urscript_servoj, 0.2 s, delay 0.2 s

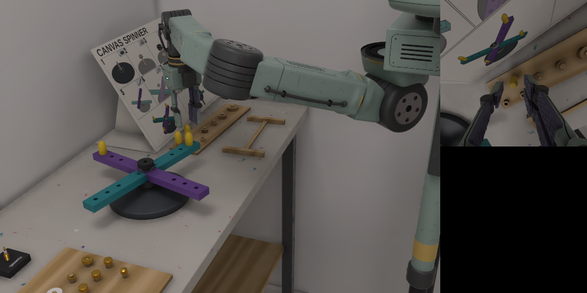R joints -53 109 88 99 71 89 -17, 731 14 67, 0 0 -100, -48 -88 0, 36. Torso joints 618. Camera 37 1022 595, 45 -77 -45, -87 -49 -5
servoj([-0.9253, 1.9028, 1.5303, 1.7239, 1.2320, 1.5600, -0.3002])
rq_move(179)
set_torso([0.618])

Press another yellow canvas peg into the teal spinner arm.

servoj([-0.9231, 1.8716, 1.5685, 1.7448, 1.2705, 1.5227, -0.3108])
rq_move(201)
